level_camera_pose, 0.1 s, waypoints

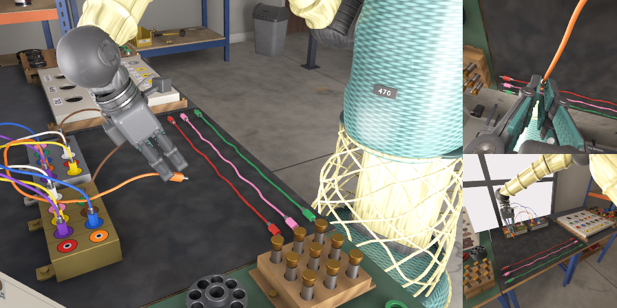R -108 385 616, 41 89 19, -43 1 90, 8. Base. Camera 531, 0 51 86, 100 0 0
R473596404541589519457501590008 B500500500

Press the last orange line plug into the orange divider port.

R469588401527595512457501590000 B499500500
